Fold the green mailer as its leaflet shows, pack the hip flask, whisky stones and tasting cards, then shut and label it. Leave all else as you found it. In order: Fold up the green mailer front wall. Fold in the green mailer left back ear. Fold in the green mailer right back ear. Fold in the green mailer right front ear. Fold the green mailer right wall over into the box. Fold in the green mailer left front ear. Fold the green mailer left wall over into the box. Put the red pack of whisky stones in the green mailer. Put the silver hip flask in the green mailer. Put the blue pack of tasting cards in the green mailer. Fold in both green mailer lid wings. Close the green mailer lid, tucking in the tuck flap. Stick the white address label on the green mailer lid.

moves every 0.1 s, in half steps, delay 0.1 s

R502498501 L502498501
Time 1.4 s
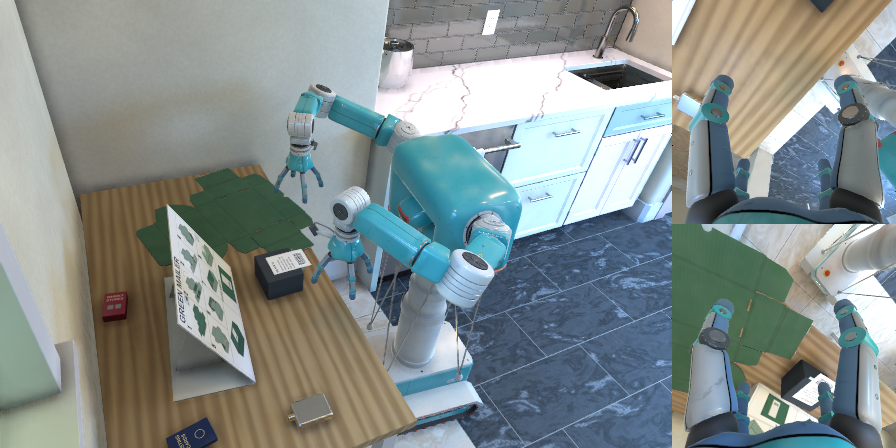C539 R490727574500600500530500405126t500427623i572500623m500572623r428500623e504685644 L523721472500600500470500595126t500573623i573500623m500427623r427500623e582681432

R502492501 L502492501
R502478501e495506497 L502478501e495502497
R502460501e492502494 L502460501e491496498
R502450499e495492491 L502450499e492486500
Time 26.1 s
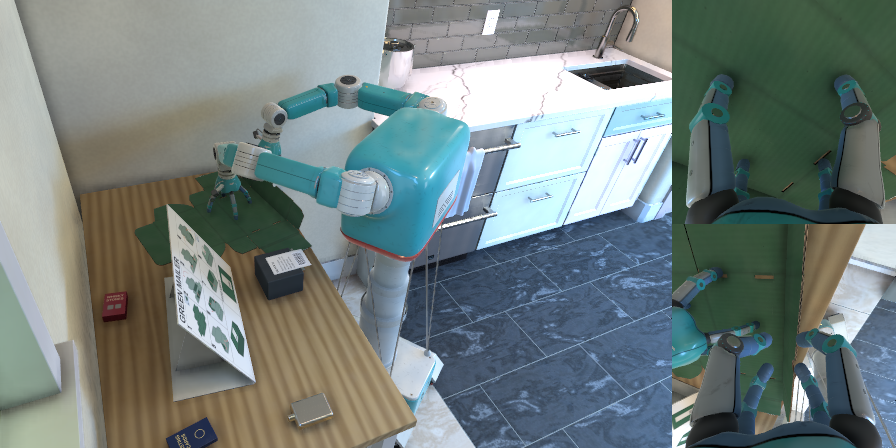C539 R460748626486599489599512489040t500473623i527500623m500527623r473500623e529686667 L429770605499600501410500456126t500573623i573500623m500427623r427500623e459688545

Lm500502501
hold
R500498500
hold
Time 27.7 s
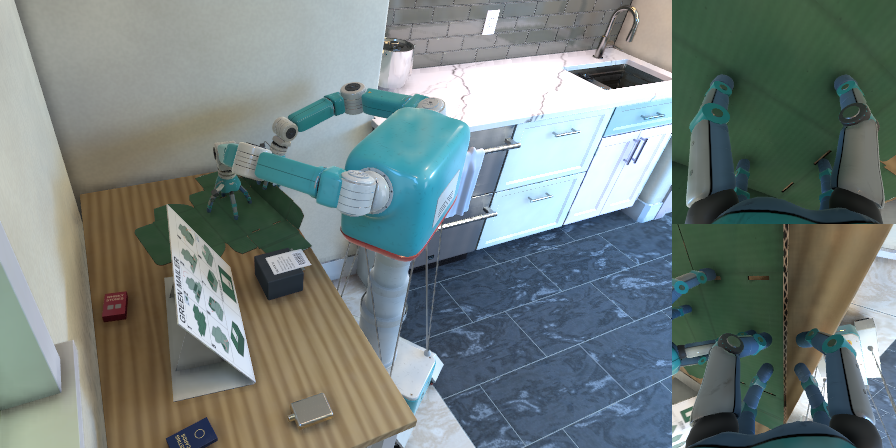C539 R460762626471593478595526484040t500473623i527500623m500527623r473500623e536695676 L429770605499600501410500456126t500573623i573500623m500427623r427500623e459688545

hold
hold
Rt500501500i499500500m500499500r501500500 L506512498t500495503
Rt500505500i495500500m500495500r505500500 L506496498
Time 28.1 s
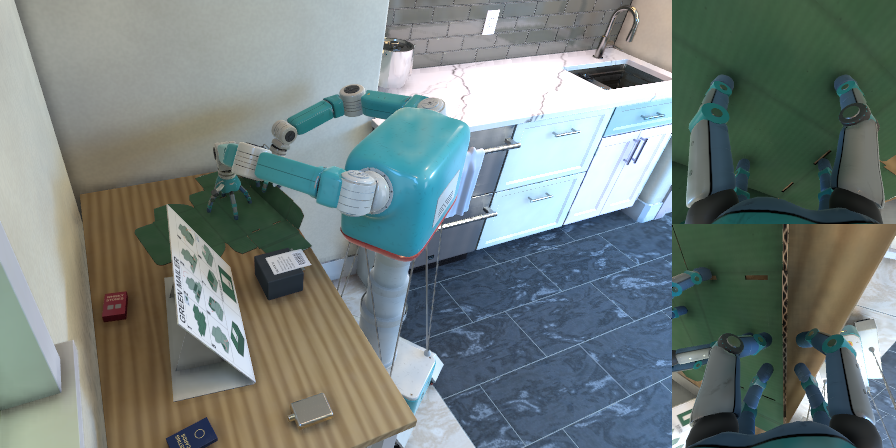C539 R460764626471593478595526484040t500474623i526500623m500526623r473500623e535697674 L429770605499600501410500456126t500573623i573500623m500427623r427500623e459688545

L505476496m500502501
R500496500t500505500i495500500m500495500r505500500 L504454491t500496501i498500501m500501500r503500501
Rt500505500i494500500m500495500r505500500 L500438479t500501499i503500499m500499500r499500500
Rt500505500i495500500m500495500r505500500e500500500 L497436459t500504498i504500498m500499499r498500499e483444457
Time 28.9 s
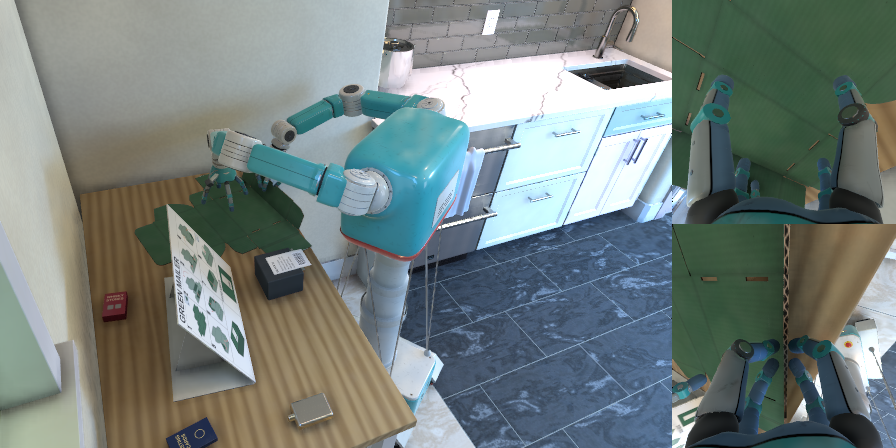C539 R460763626471593478595526484016t500486623i514500624m500516623r484500623e535697674 L428750590500600501410500456126t500572623i573500623m500428623r428500623e454670528

Rt500505500i494500500m500494500r506500500 Lt500501500
Rt500505500i494500500m500494500r506500500 L502498499
Rt500505500i493500499m500494500r506500500
Rt500500499i498500499r506500500
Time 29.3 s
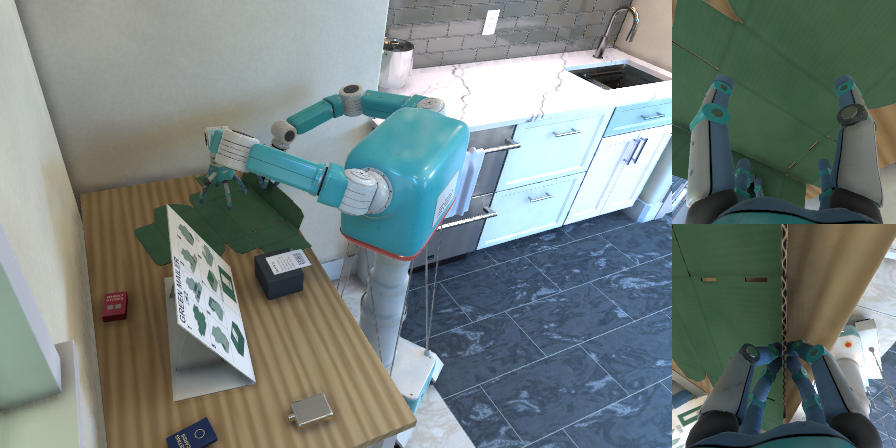C539 R460763626471593478595526484006t500491624i510500625m500510624r490500624e535697674 L428748589500600501410501456126t500573623i573500623m500427623r428500623e454669526

Rt500506497i490500495m500491496r508500496
Rt500516489i475500483m500477483r522500484
R503498497t500525482i465500470m500466470r533500470
Rt500527479i463500465m500464465r535500466
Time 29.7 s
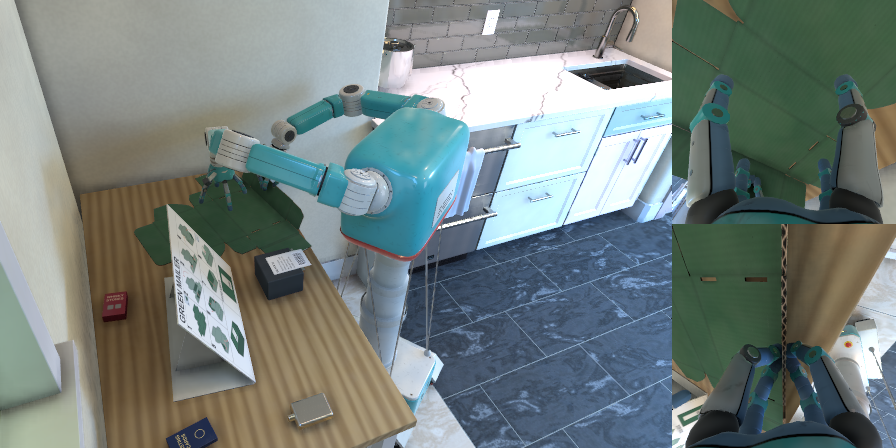C539 R460764626471593478595526484001t500493622i507500623m500507623r493500623e535697674 L428748589500600501410501456126t500573623i573500623m500427623r427500623e454669526

R502496499t500525480m500465467
hold
hold
R511496495500510500500
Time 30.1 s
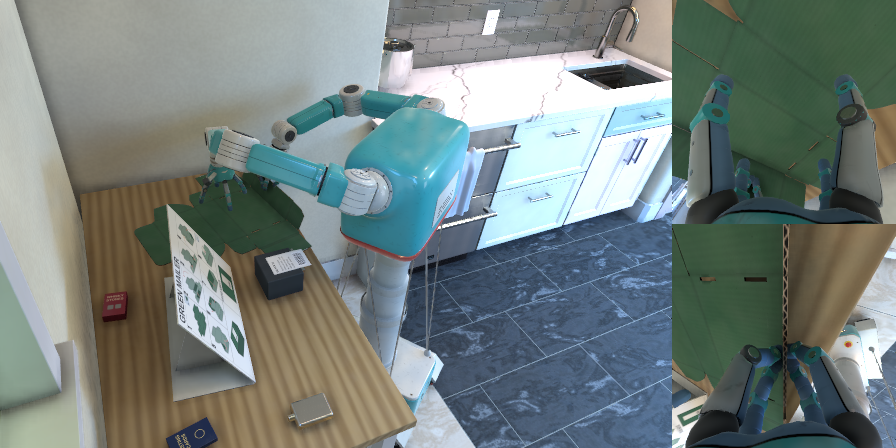C539 R460764626471593478595526484001t500493622i507500623m500507623r493500623e535697674 L428748589500600501410501456126t500573623i573500623m500427623r427500623e454669526

R521498488500520500500
R525498485500524500500
R525498486500524500500
R525496486500524500500
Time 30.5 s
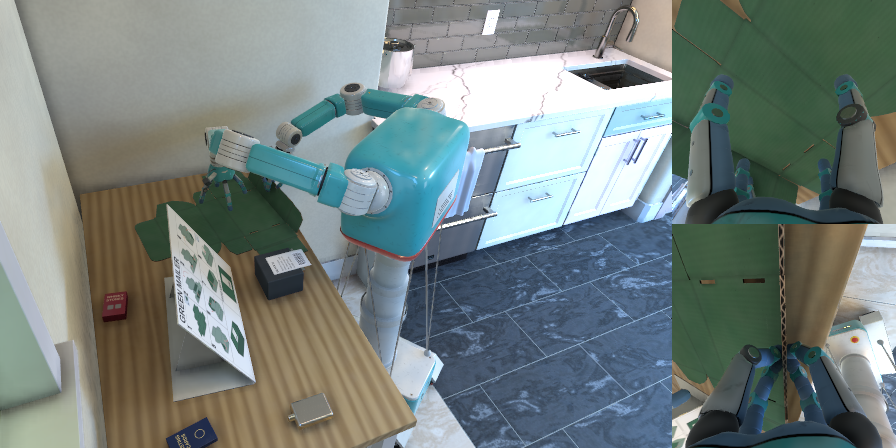C539 R464764623468593482592526471001t500493622i507500623m500507623r493500623e536696676 L428748589500600501410501456126t500573623i573500623m500427623r427500623e454669526

R527496484500524500500e498488501
R526496482500522500500
R524498483500522500500
R518498489
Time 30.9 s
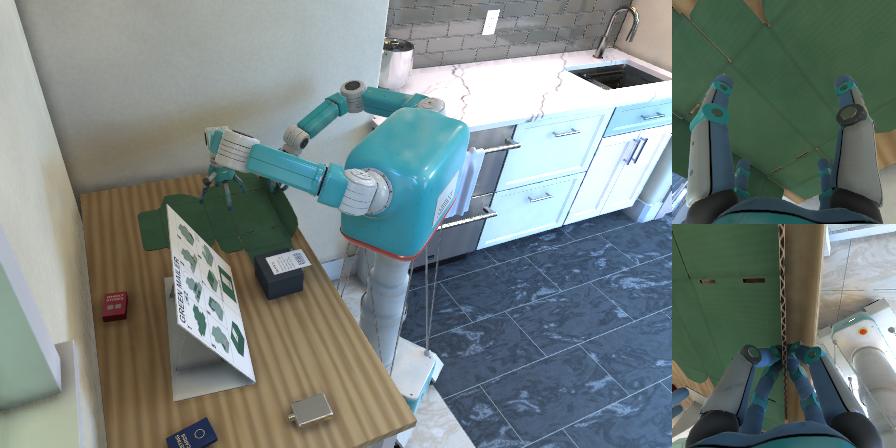C539 R469763620466593487586526456001t500493622i507500623m500507623r493500623e536694676 L428748589500600501410501456126t500573623i573500623m500427623r427500623e454669526

hold
hold
hold
R508498491502510499500 L498498486500492500500
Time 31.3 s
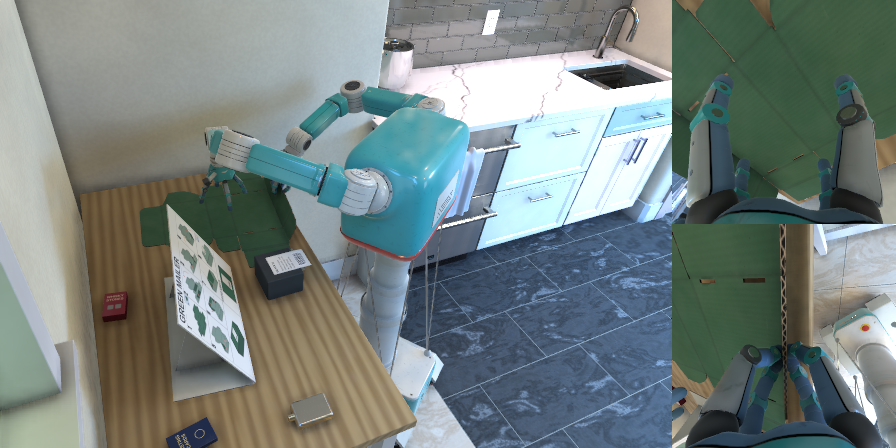C539 R470763619465593488584526453001t500493622i507500623m500507623r493500623e536694676 L428748589500600501410501456126t500573623i573500623m500427623r427500623e454669526

R516498485502520499500 L497498474501482498500
R521498479500522500500 L499498467503478497500
R522498481500522500500 L499498469504478499500
R522498481500522500500 L498498471504476499500e498490471
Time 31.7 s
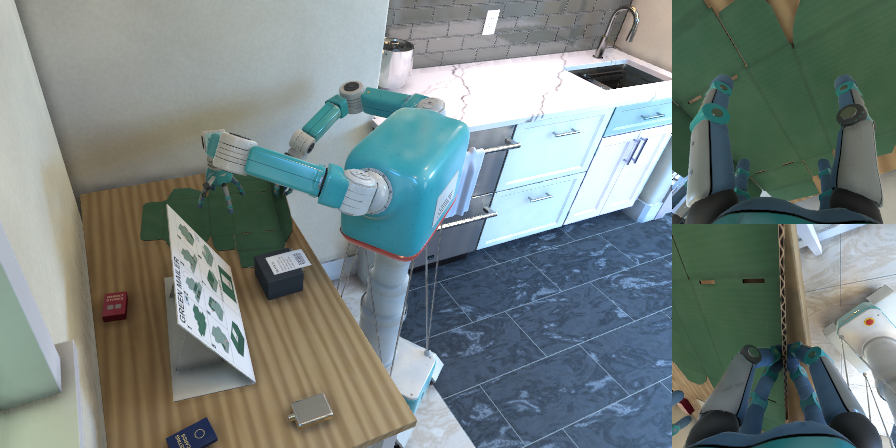C539 R473764616464593493578526443001t500493622i507500623m500507623r493500623e535694675 L427749584502600502416503445126t500573623i573500623m500427623r427500623e453669522

R524496481500522500500 L497500470503476497500e500488471
R523496479500522500500 L497500470503478497500
R523498479500522500500 L499498469503478497500
R525498478502522499500 L499500469503478497500
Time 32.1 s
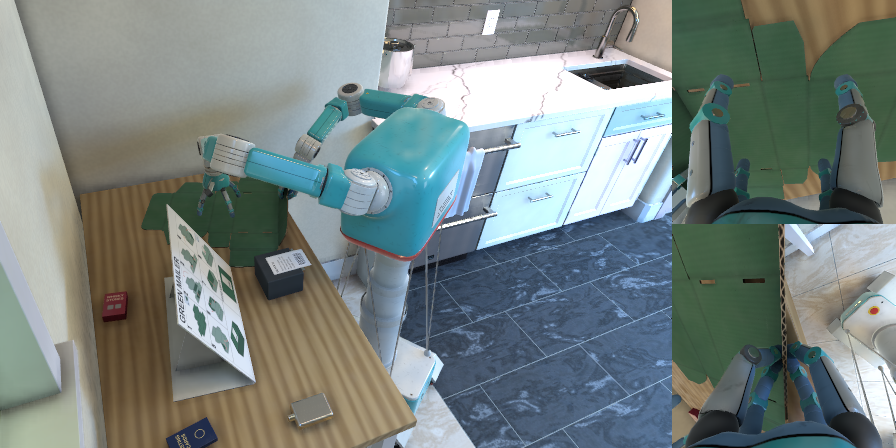C539 R478763612463593499567526431001t500493622i507500623m500507623r493500623e534695673 L426749578503600506427506432126t500573623i573500623m500427623r427500623e452667515

R524498476502524499500 L497500470504478499500
R522498477500524500500 L497498470504478499500
R524498476500522500500 L499498469503478497500
R524498476500522500500 L500498471503478497500
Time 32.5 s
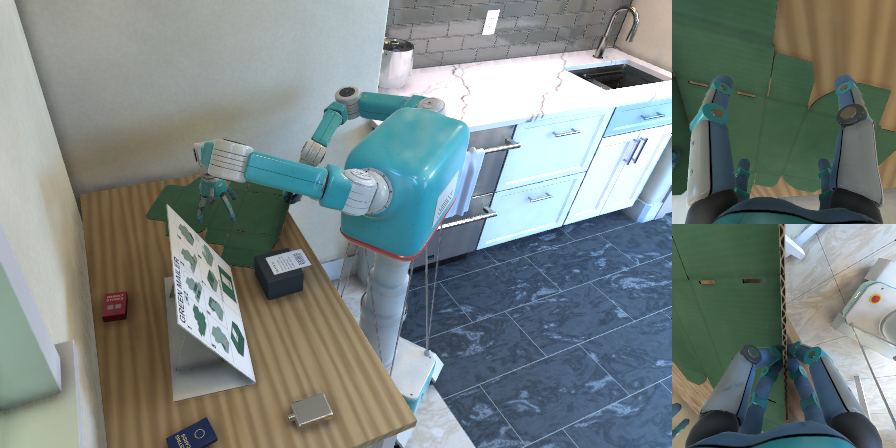C539 R483764607464593506553526419001t500493622i507500623m500507623r493500623e531697668 L426750571504600509441510420126t500573623i573500623m500427623r427500623e452666507

R522496475500522500500 L499498473504480499500
R522496477500522500500 L499498482502488499500
R522498477500520500500t500524482i465499467m500465466
R514498485500512500500
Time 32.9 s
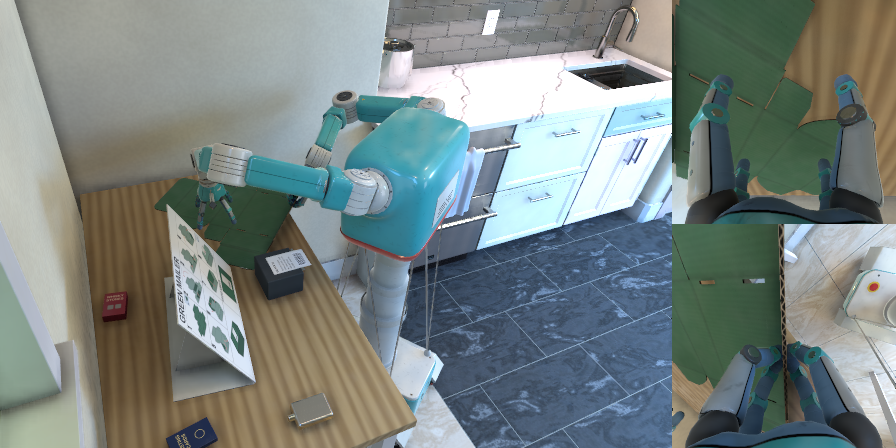C539 R488764602465593511540526412001t500493622i507500623m500507623r493500623e529699663 L425750567504599511449511414126t500573623i573500623m500427623r427500623e453665503

hold
hold
hold
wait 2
Li504500498r496500499
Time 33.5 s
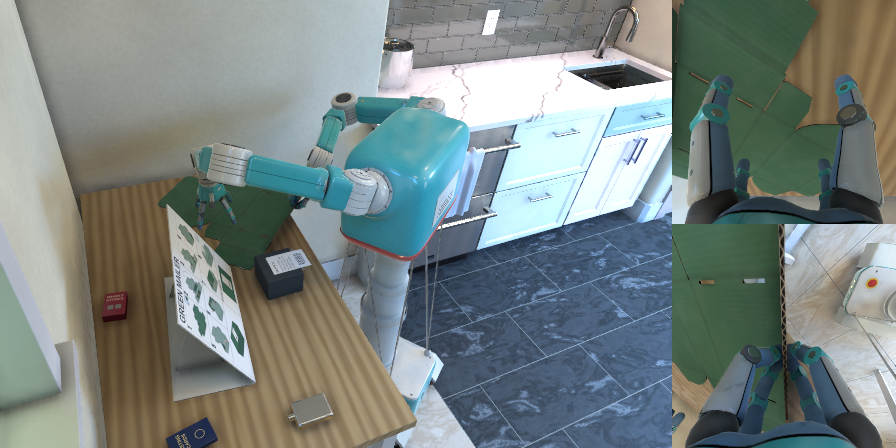C539 R488764601465593512538526411001t500493622i507500623m500507623r493500623e528700662 L425750567504599511449511415126t500573623i573500623m500427623r427500623e453665503

Li511500494r488500494
Li516500491r485500492
Li512500493r483500490
Li513500491r487500491
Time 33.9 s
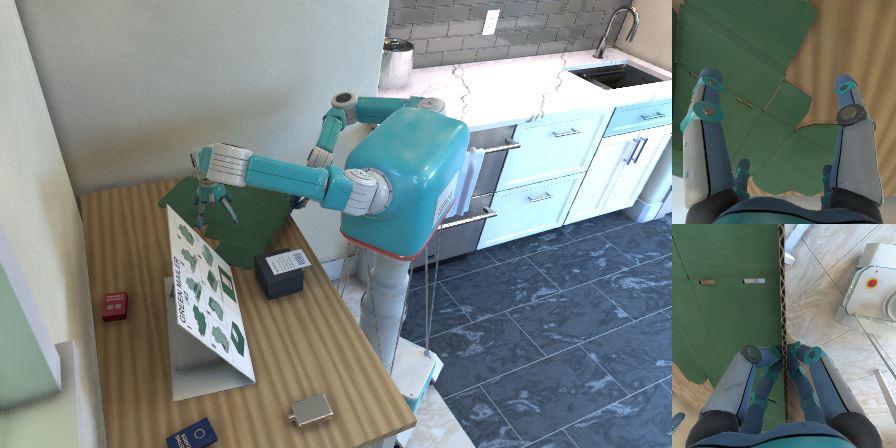C539 R488764601465593512538526411001t500493622i507500623m500507623r493500623e528700662 L425750567504599511449511415126t500573623i586500616m500427623r413500616e453665503

Li510500493r491500493
hold
hold
Rt500519487i471499477m500471476r529499476 L499498498500498500500t500495500i501500499m500504500
R502494499t500506496i489500494m500489494r511500494 L499500496502494499500t500488500m500512500r499500499
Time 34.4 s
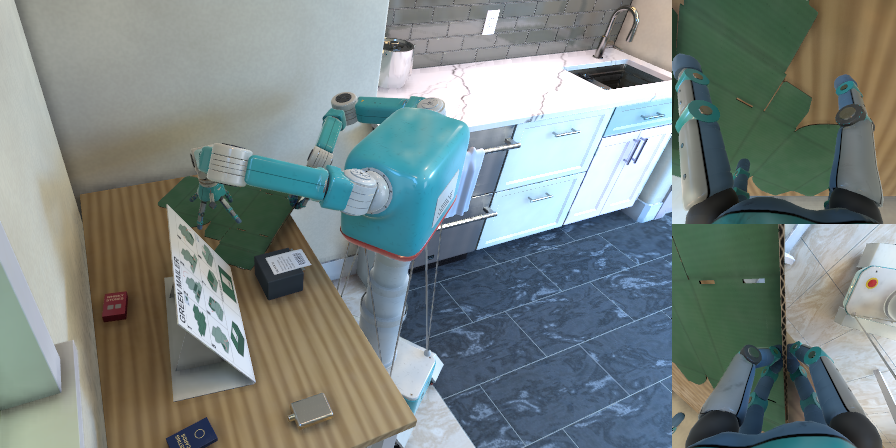C539 R488764601465593512538526411001t500493622i507500623m500507623r493500623e528700662 L425750567504599511449511415126t500573624i595500610m500427623r405500609e453665503

R509478495t500499500i501500500m500501500r499500500 L497502497501494498500m500512500
R516458491502500501500t500498500i503500500m500502500r497500500 L497502497501494498500t500491499m500511499
R518450491502498501500t500497499i503500499m500503499r497500499 L499502496502494499500t500493499m500511499
R517450493t500497499i503500499m500504499r497500499 L498502494502494499500t500494500m500511500
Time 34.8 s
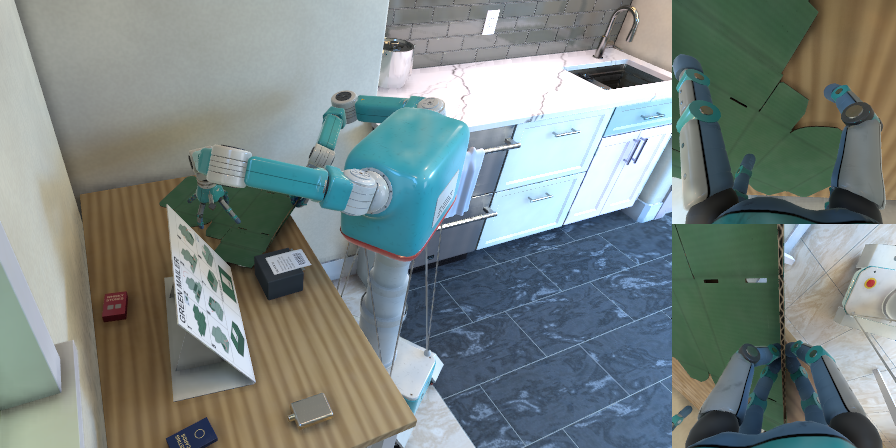C539 R490758600465593513539527412006t500490623i510500624m500510624r490500623e528696662 L424751566504599512453513413104t500560623i595500610m500442623r404500609e452666502

R505452496499498496500t500487500i513500500m500513500r487500500 L498502494t500494500m500512500
R490458501497498490500t500479501i524500499m500522500r478500500 L497502497500496500500t500494500m500513498
R468472511496498485500t500474501i533500497m500526500r474500500 L497502497500494500500t500493500m500512495
R453486518494498479500t500474500i529500499m500527500r473500500 L497502497501494498500t500492500m500512492e501498502
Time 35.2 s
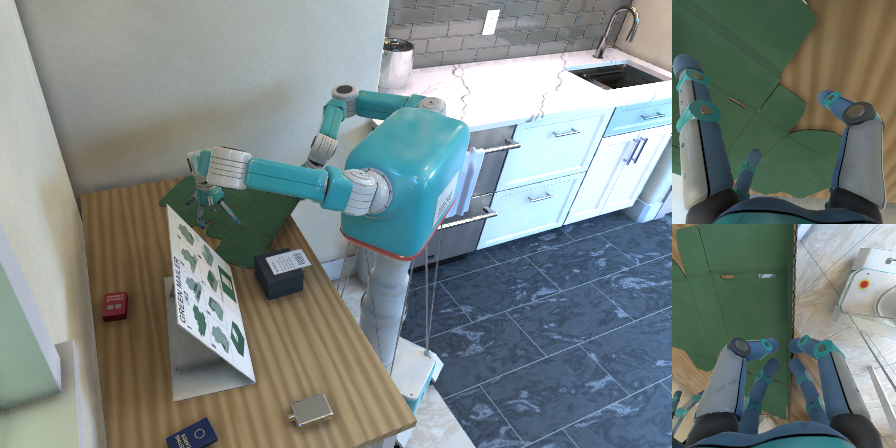C539 R490750600467594512540525412028t500479623i520500623m500520623r480500623e527692663 L423752566504599513456514411085t500553623i595500610m500454623r404500608e452667501

R444490521491500478500t500474500i526500500m500527500r473500500 L497502497501494498500t500492500m500513490
R444490521492500479500t500476500i524500501m500528500r472500500 L498500499502494499500t500492498m500512493
R444490521492500479500t500481500i519500501m500522500r478500500 L499502496t500492495m500511496
R445492520494500479500t500488499 L498502494500496500500t500490491m500510498
